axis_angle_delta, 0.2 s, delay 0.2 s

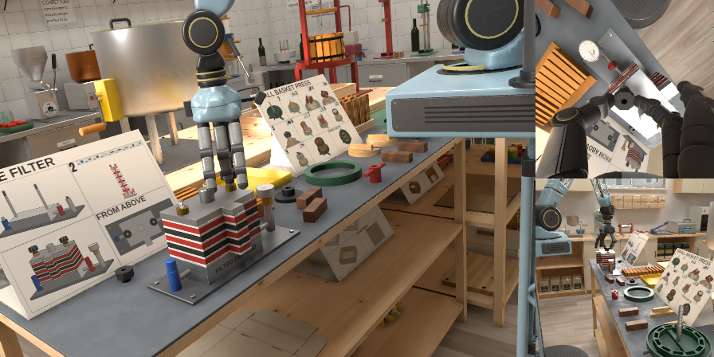R 509 275 197, 0 0 -100, -58 81 0, 29, tips 0 -28 175, 30 95 177, 0 24 177, -30 95 176. Base. Camera -111 1036 472, 54 -79 -30, -84 -52 -13

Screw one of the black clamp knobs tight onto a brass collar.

position: 0.0 0.1 -0.1; rotation: -0.01 0.01 -1.00 51.5; gripper: 1.4; thumb: 0.0 1.9 -0.7; index: 0.0 0.0 0.0; middle: 0.0 -2.8 -1.2; ring: 0.0 0.0 0.0
base: 0.0 0.0 0.0
